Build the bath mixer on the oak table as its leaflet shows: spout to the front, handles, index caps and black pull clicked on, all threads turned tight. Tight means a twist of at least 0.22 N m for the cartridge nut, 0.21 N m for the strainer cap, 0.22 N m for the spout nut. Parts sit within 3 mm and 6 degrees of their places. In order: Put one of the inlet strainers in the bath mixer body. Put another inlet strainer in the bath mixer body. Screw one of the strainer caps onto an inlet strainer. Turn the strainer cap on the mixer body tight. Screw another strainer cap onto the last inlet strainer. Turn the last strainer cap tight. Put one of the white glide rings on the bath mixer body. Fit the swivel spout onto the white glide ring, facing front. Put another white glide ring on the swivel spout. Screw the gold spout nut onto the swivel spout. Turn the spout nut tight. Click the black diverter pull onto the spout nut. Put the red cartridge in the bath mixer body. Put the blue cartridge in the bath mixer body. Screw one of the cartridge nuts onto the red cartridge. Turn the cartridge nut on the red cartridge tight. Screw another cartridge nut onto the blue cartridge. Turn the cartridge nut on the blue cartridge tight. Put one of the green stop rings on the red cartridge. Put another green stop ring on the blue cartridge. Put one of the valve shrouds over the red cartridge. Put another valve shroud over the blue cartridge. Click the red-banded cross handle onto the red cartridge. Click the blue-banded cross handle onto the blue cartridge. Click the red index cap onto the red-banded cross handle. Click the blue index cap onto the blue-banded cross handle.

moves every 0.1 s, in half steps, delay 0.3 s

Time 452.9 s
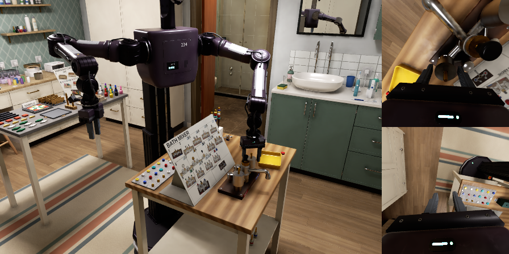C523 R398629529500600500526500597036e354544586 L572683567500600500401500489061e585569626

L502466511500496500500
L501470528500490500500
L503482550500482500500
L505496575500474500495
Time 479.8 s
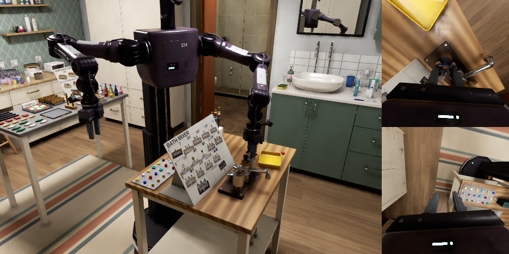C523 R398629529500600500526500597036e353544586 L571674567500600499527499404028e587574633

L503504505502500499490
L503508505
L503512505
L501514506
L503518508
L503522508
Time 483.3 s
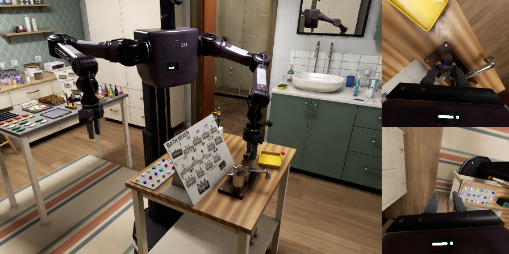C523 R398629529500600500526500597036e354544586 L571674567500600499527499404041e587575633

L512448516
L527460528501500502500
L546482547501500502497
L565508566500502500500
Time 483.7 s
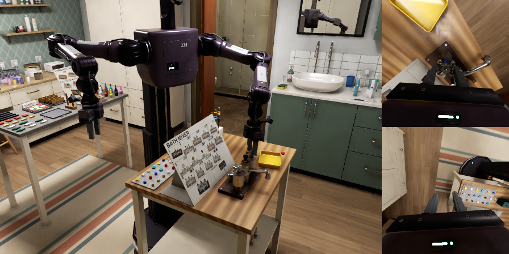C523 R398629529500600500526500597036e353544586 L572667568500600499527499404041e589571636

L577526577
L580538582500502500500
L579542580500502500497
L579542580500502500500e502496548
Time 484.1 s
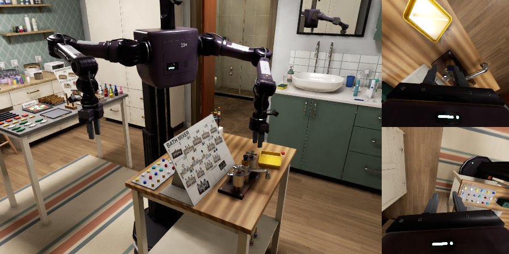C523 R398629529500600500526500597036e353544586 L584665579500600500526500403038e592569650

L579542580e501494542
L579542580499502498500
L579542580
L579542580500502500500
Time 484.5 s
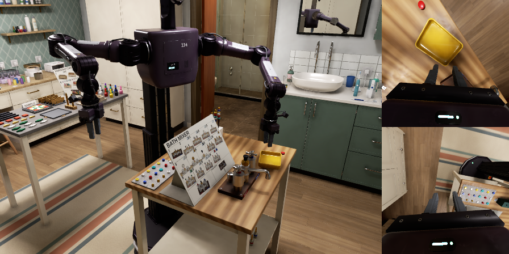C523 R398629530500600500526500597036e354544586 L602675597500600500525500403035e593568662

L577546577
L569546568
L554546556
L535538537
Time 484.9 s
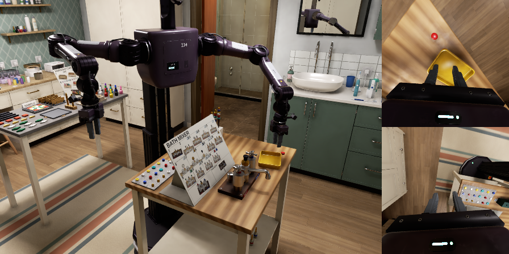C523 R398629530500600500526500597036e354544586 L619685615499600500523500403035e592570667

L516530518
L504518507
hold
hold
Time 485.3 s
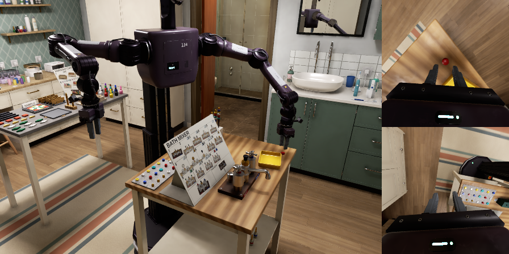C523 R398629530500600500526500597036e354544586 L630694625499600500523500403035e591575664

hold
hold
L498500501500502500500
hold
L498506501
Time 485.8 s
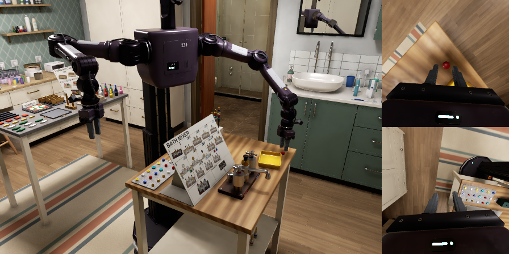C523 R398629530500600500526500597036e354544586 L630696625500600500523500403035e591576664

L497520499
L496528498
L498526497
L497518499
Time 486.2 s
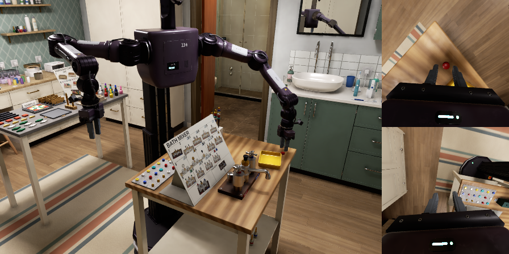C523 R398629530500600500526500597036e354544586 L631698625500600500522500403035e590577662

hold
hold
L498498501499500498480
hold
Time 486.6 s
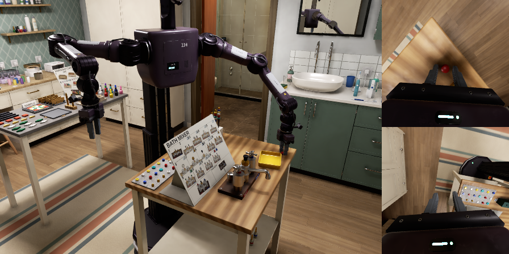C523 R398629529500600500526500597036e354544586 L630703625500600500522500403035e589580660

hold
L501498502
hold
hold
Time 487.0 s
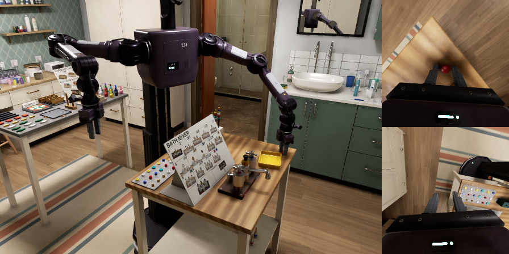C523 R398629530500600500526500597036e354544586 L630703625500600500522500402035e589580660

hold
L498498501500500500495
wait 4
L497498499
hold
hold
L498496501
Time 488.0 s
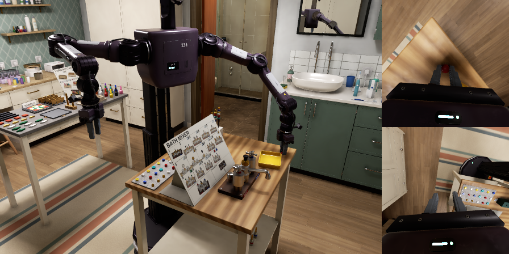C523 R398629530500600500526500597036e354544586 L630703625500600500522500403020e590580660

L497484499
L497470495
L489452479
L478442457
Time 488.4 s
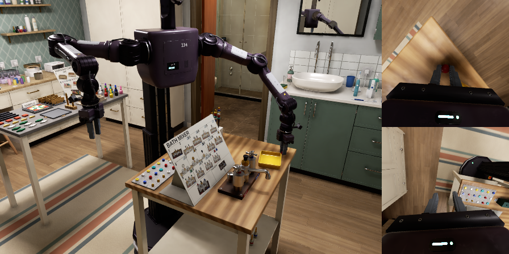C523 R398629530500600500526500597036e354544586 L630702624500600500522500402020e590580660

L466442431e510472482
L456450412
L453456402
L451462399
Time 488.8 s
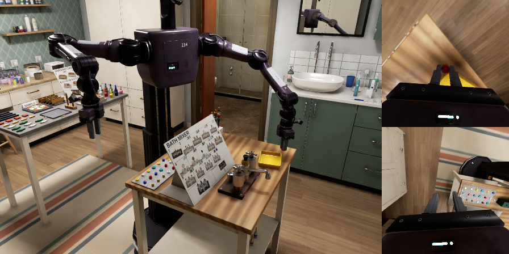C523 R398629530500600500526500597036e354544586 L626690615500600499522499403020e592573662

L452466398
L452466400
L448466405
L442464407500502500500
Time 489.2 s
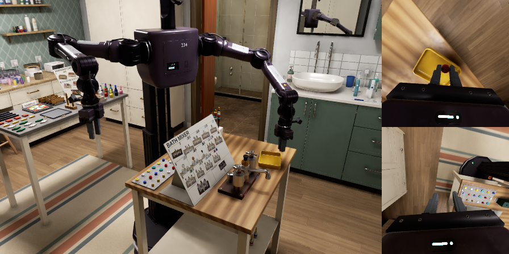C523 R398629529500600500526500597036e354544586 L615681592500600500522500402020e592572650

L435464411
L428464415
L422466424e477492434
L414464431e476488439
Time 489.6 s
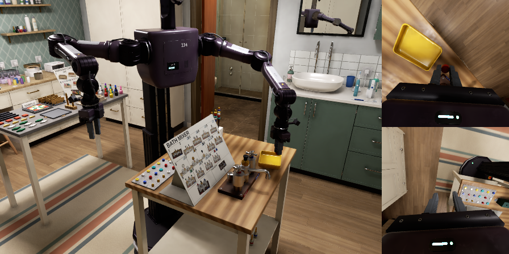C523 R398629529500600500526500597036e354544586 L603674570500600500521500402020e589572636

L410466439
L408466440
L407466443
L406468441
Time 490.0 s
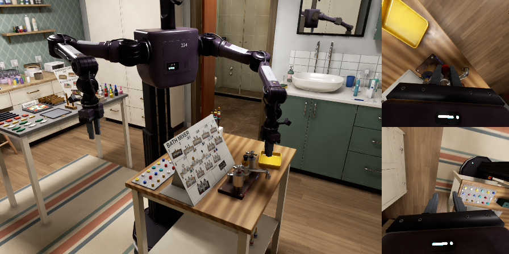C523 R398629529500600500526500597036e354544586 L584666554500600500521500402020e584570623

L408476444e451484434
L414486445e445480435
L433504457500502500500
L451522471
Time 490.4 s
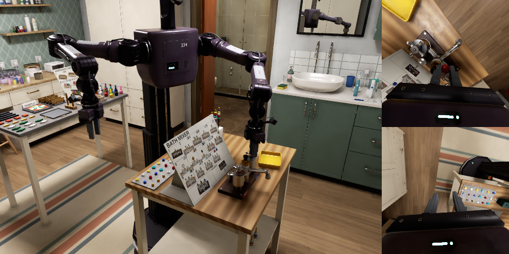C523 R398629529500600500526500597036e354544586 L563660540500600500521500402020e575568609

L475530490
L493526500498500501500
L500514504
hold
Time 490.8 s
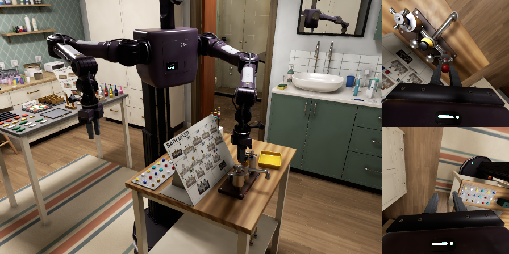C523 R398629529500600500526500597036e353544586 L551663533501600501521500402020e565570601

hold
hold
hold
hold
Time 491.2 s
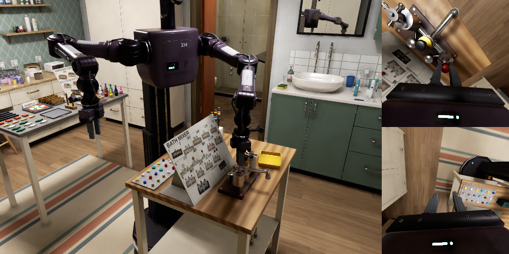C523 R398629529500600500526500597036e353544586 L551666533500600500521500402020e565571601

hold
hold
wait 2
L500498504
hold
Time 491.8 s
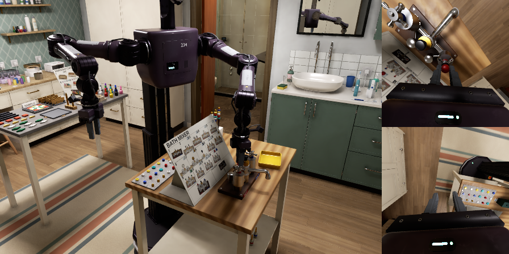C523 R398629529500600500526500597036e353544586 L551665533500600500521500402020e565571601

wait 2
L500500504
L499502503
L499504503
L499504503
L500506504
L500506504
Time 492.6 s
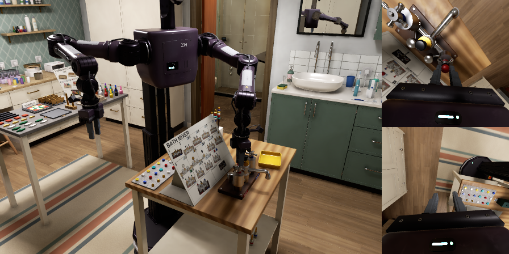C523 R398629529500600500526500597036e353544586 L551666533500600500521500402020e565571601

L500506504
L499506503
L500506504
hold
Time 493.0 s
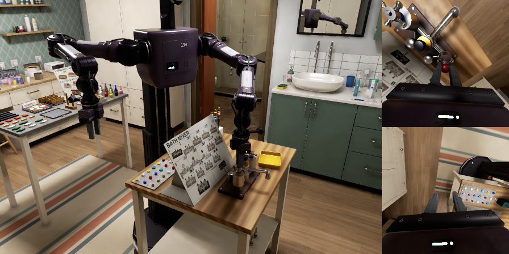C523 R398629529500600500526500597036e353544586 L551667533500600500520500402020e564572601

L499498503
hold
hold
L502498503
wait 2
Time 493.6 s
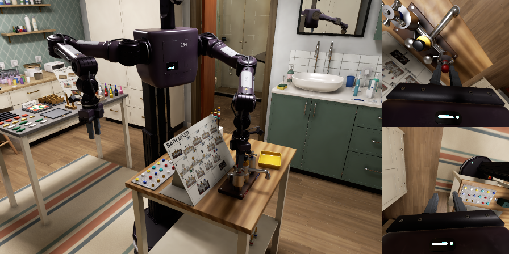C523 R398629529500600500526500597036e354544586 L551668533500600500520500402020e564572600

L500502504500500500490
L500506504
L500510504
L500512504
L500516504
L500520504
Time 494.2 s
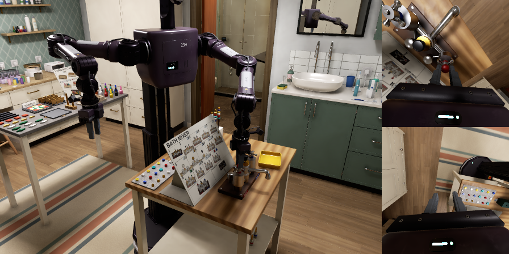C523 R398629530500600500526500597036e354544586 L551668533500600500521500402020e564572600

hold
hold
hold
L502510503
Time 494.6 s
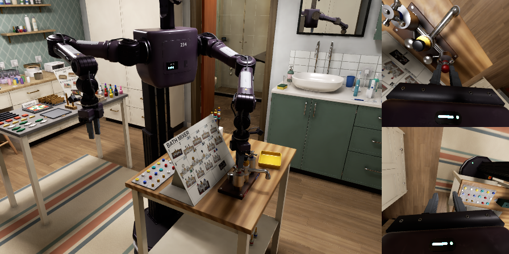C523 R397629530500600500526500597036e354544585 L551668533500600500521500402019e563572600

L502502503
L502498503
L502496503
L502494503
hold
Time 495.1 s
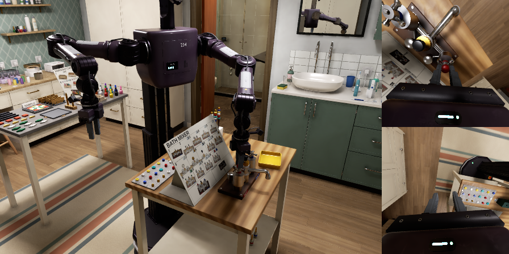C523 R398629529500600500526500597036e354544585 L551668533500600500520500402019e564572600

hold
L500498504
hold
hold
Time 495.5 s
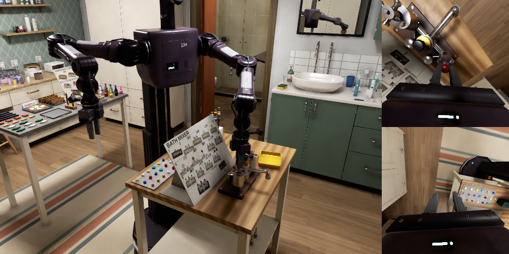C523 R398629529500600500526500597036e353544586 L551668533500600500521500402019e564572600

hold
R513504501e505490478 L500498504500500500513
R529510498500498500500e508484460
R551518494500494500500e511484439
R570526491500492500500e517486418
R588534490500492500500e528508395
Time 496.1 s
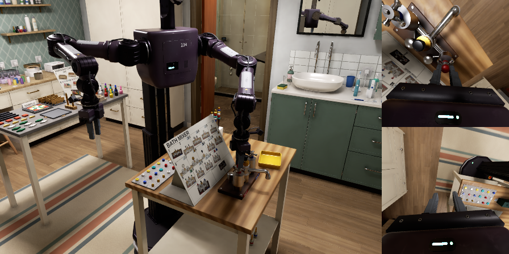C523 R400630529500600500525500597036e354542582 L551668533500600500520500402019e564572600

R600540489500490500500e534538389 L499496503
R603544494497488499500 L499486503
R601546510498486501500 L503474508
R596546532500484500500 L508468528
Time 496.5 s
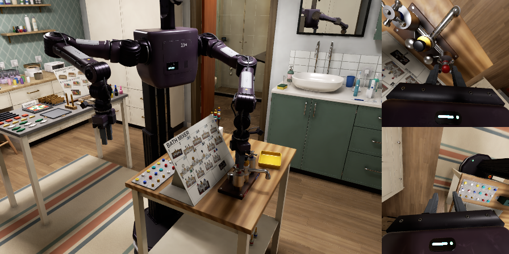C523 R416637526500600500519500598036e360544561 L551668533500600500521500402032e564572600

R588548553499484498500 L515470550
R573546575499486498500e555548442 L522476576e557480556
R560544588500484500500e556546450 L525484596e563474567
R551542593498484501500e559552456 L527492606e563480578
